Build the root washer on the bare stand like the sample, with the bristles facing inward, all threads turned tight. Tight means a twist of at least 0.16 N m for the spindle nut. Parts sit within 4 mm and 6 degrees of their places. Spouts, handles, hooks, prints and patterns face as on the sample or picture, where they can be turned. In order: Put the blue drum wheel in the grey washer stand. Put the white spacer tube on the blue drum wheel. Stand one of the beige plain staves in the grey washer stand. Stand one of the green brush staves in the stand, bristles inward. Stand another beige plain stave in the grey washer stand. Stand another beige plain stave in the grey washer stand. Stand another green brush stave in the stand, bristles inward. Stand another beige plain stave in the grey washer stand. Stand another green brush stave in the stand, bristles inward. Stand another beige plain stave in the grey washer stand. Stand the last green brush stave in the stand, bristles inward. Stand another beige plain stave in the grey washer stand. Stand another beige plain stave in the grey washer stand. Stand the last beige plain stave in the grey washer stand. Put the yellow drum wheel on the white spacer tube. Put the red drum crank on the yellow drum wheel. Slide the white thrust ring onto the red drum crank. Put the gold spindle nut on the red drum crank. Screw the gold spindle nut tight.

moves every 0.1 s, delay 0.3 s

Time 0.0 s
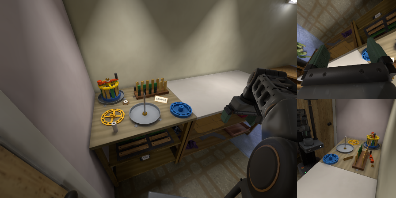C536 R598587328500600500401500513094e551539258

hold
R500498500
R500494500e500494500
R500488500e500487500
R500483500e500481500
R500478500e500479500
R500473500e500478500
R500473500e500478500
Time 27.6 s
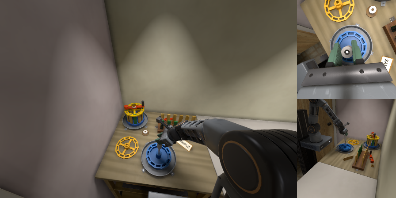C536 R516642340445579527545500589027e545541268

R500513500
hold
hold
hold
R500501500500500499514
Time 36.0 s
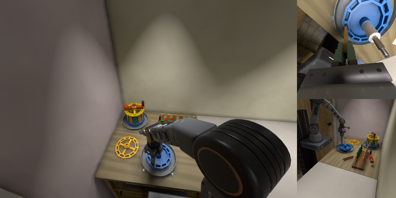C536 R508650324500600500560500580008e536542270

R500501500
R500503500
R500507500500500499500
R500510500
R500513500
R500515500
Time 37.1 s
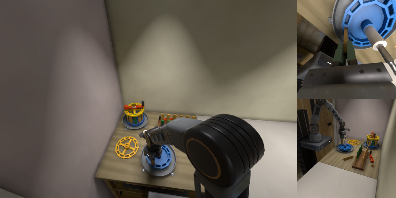C536 R508658324501600500560500580008e533544275

R500500500500500500511
hold
hold
hold
hold
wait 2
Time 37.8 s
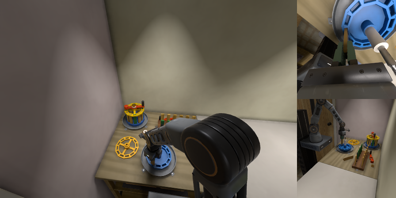C536 R508659324501600500560499580014e532544276

hold
R500494500
R500486501500500500509
R500475503
R500469507500498500500
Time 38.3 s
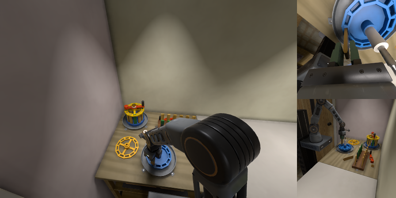C536 R508659324501600500560500580019e532544276

R499469517500496500500
R498474528500494500500
R498484541500492500500
R498494550500490500500
R500500555500489500500
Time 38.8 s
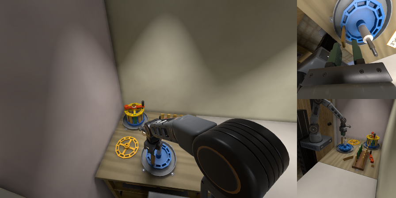C536 R507645330501600501557499582028e536542270

R505503556500489500500
R512505554500489500500
R519507552500489500500
R525509550501489500500
R528510549501489500500
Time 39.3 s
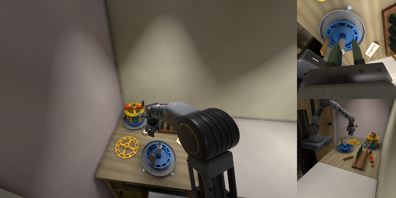C536 R508643356501600500541500591028e532549285

R529510548501489500500
R529511547501490500500
R526511541500491500500
R521511534500492500500
R514509523501495500500
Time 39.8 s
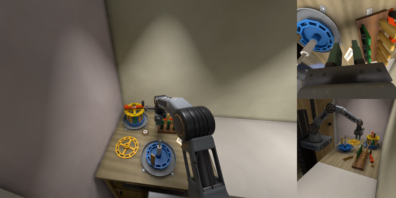C536 R522648382500600500522500598028e535562304

R508507513501497500500
R503503505
hold
hold
R500500500
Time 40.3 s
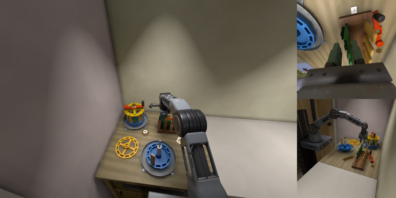C536 R530653395500600500512500599028e538574315

R500501500
R500505500
R500509500
R500517500
R500522499500500500472
R500520499
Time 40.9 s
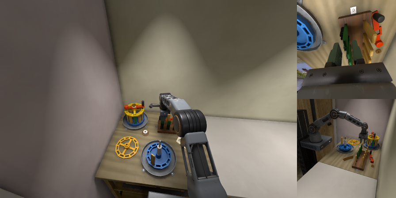C536 R530654395500600500512500599028e538575316

R500513500
R500507500
hold
hold
hold
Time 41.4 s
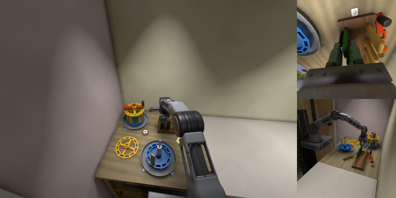C536 R530662395500600500512500599021e538578318

R500494500
R500488500
R500478500500499500500
R501471499500497500500
R501468496500494500500
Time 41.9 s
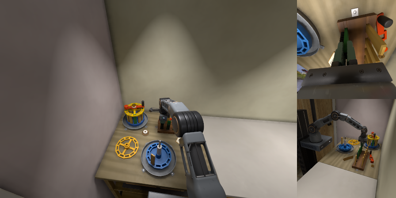C536 R530662395500600500512500599008e538578317

R502472492500491500500
R503480488500486500500
R504489485500483500500
R504495482500481500500
R504499481499481500500
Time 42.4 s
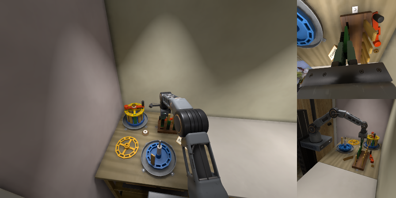C536 R531649393500600501504499600008e538571313

R505500481499481500500
R505500481500480500500
R505499481500480500500
R504499481500481499500
R504500481500481499500
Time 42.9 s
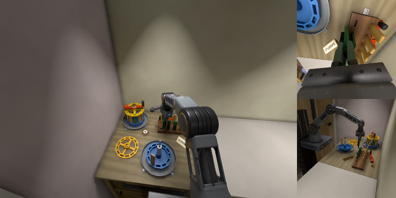C536 R533646384500600500471500596008e540563306

R504500481500481500500
R505500481500480500500
R505500481500480500500
R504500481499481500500
R504499481499481500500
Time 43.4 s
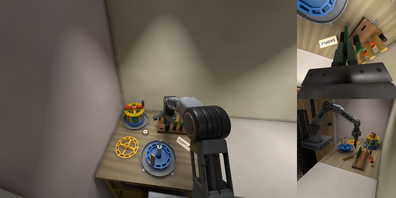C536 R535646374501600501439500579008e541556299

R504500481500481500500
R505500481500481500500
R505500481500480500500
R505499482500480500500
R504500481500481500500
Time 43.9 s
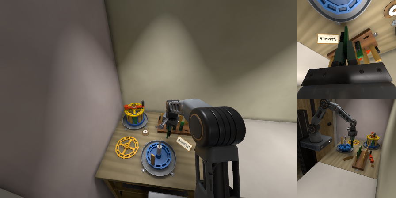C536 R537646364500600500415500553008e542551292

R504500481499481500500
R504500481499481500500
R505499481500480500500
R505499481500480500500
R504500481500481500500
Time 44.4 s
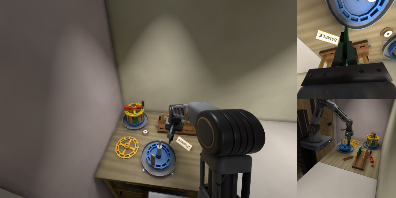C536 R539646354500600500402500520008e543547285

R504500481500481500500
R503500481500481499500
R500500483500480499500
R496500485499480500500
R491500486499481500500
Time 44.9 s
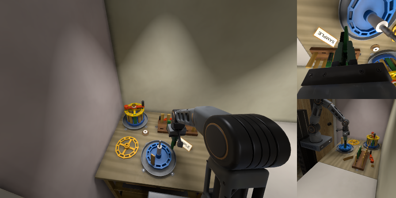C536 R541646344500600500401500484008e544544277

R487499487500481500500
R485500488500480500500
R485500489500480500500
R484500489500481500500
R484500489500481501500
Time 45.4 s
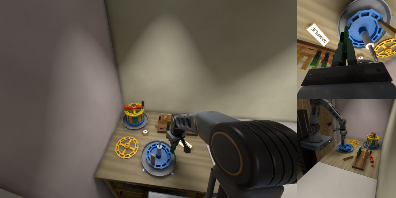C536 R538646336501600500413501451008e544542271

R484500489500481501500
R484500489500481500500
R484500489500480500500
R484499489500480500500
R485500489499481500500
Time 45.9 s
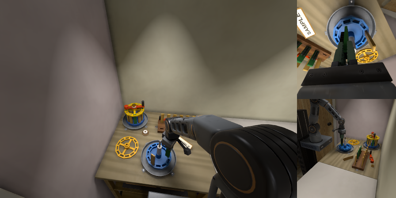C536 R530646331500600500436500423008e542541267

R485501488499481500500
R485502489500482500500
R486504490500483500500
R489507492500487500500
R492510495500490501500
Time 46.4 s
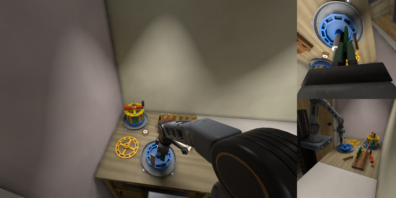C536 R522646325501600500467500406008e541540264

R496511498
R499509499500498500500
R500505500
hold
hold
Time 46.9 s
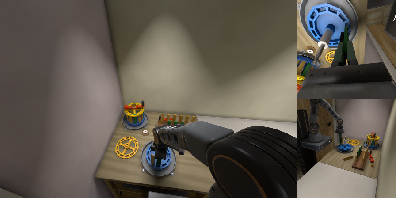C536 R517650321500600500488500401008e539541265

R500501500
R500503499
R500508499500499500500
R500512499
R500515500
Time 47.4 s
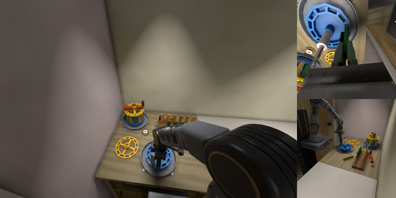C536 R517651321500600500489500401008e539541266

R500515500
R500512500
R500508500
hold
hold
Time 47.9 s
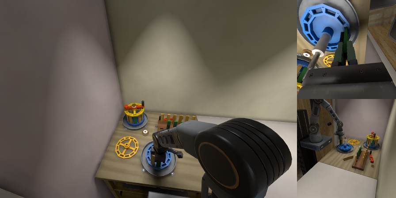C536 R517658321500600500489500401008e537542270

hold
R500500500500500500511
hold
hold
hold
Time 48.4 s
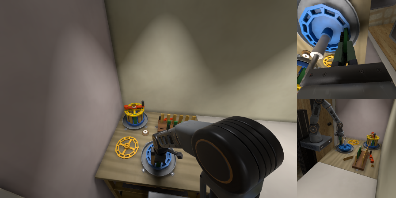C536 R516659321500600500489500401008e536543272

hold
hold
hold
hold
R500494500
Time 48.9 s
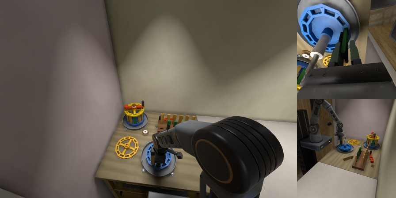C536 R516659321500600500489500401019e536543272

R500486500500500500514
R501474500
R501465502
R504460508
R508463516
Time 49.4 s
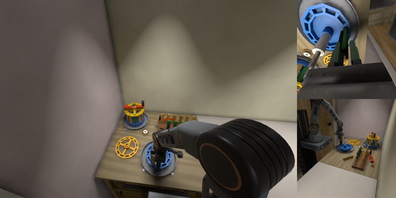C536 R516656321500600500489500401020e537542270

R514474529
R519486539
R523495547
R525499551501501500500
R523502552
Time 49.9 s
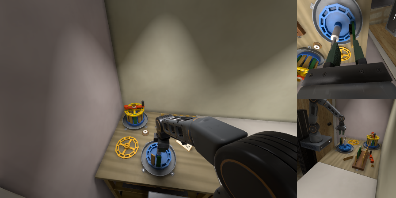C536 R521638330500600500489500401033e542540262

R519504553
R513506554
R507509556
R502512557
R499514557
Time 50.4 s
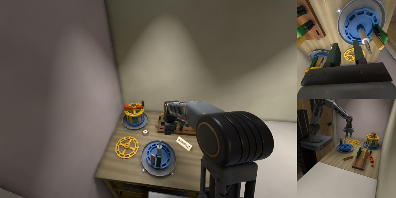C536 R532638356500600500489500401033e541545281

R498514557
R498514557502500500500
R497514557
R497515556
R497514547
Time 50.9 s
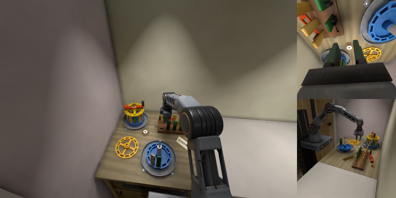C536 R533644385500600500488500401033e540561304

R498513537
R498511526
R498510516
R499506508
hold
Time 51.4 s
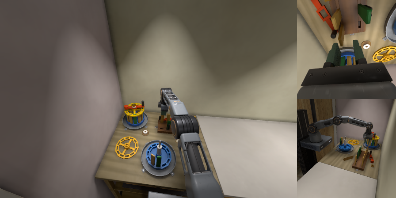C536 R533651409500600501488501401033e539590323

hold
R499505500
R499510500
R499517500501501499500
R499522500501501499467
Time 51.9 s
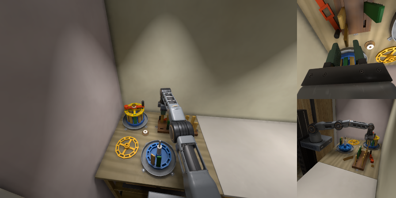C536 R533653412500600502488502401033e539603327

R499520500
R500514500
hold
R500502500
hold
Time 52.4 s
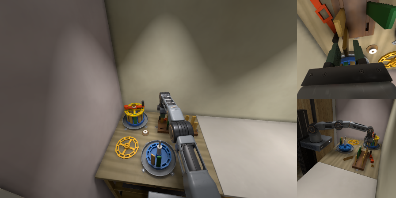C536 R532662412501600503488503401032e538603327

hold
R500496500
R500490500
R500479499
R499472498500501500500
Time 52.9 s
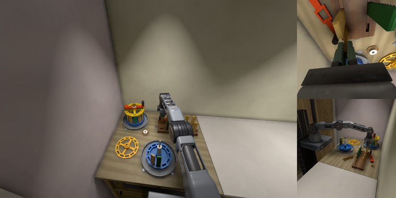C536 R532663412501600503488503401008e538604327

R497469491500504500500
R494471482499507500500
R490477470500511500500
R486487461500515500500
R483494454499517500500
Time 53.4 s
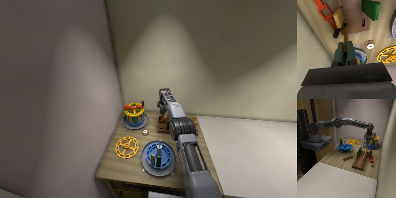C536 R531653411501600503485503401008e538596325

R482498450498518501500
R482501448499519501500
R482501447499519500500
R481500447498519500500
R481500449498519500500
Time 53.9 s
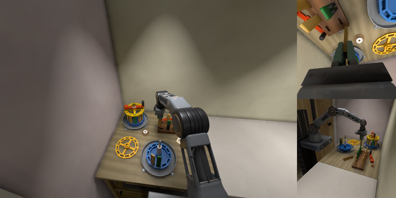C536 R524646391501600502460503408008e536568310

R482501449499519501500
R482501448499518501500
R481500448499518501500
R481501449499519500500
R482503452499518500500
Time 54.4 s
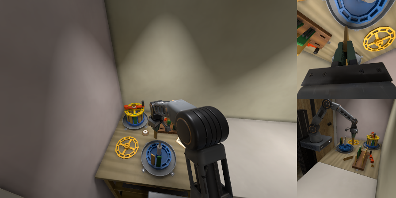C536 R514646364501600502431502428008e533553293

R484505457499516500500
R488508467499512501500
R492511477499508501500
R496511487499505500500
R498508495
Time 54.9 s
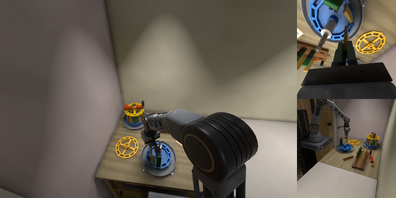C536 R504647337501600501411501455008e533545277

R499505499
hold
R500500500
hold
hold
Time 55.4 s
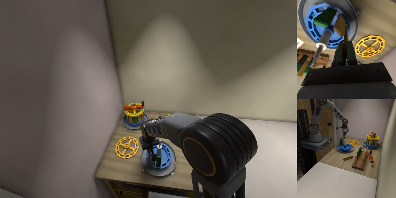C536 R502651332501600500408501461008e532545276

R500501500
R500502500
R500506500
R500510500
R500514500
R500515500
R500513500
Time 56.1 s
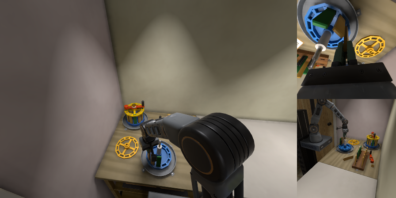C536 R502652332501600500408501460008e531545277

R500508500
hold
R501501500
hold
R500500500
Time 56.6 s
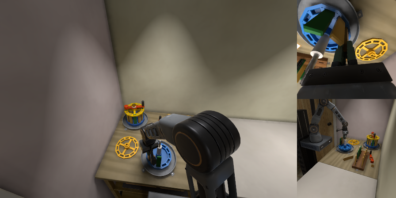C536 R502659332501600500408501460008e529547280

R500499500500499500511
hold
R500500500
hold
hold
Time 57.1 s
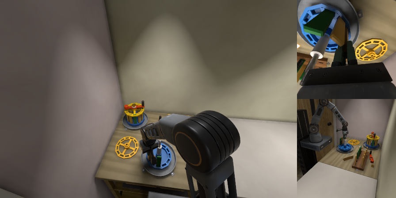C536 R502659332501600500409501460008e529547280

hold
hold
hold
R500493500
R500485500500500500509
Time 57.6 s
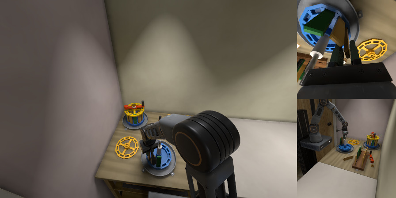C536 R502659332501600500409501460019e529547281

R501474500
R502465501500499500500
R508462505500497500500
R516465510499494500500
R528475517499490500500
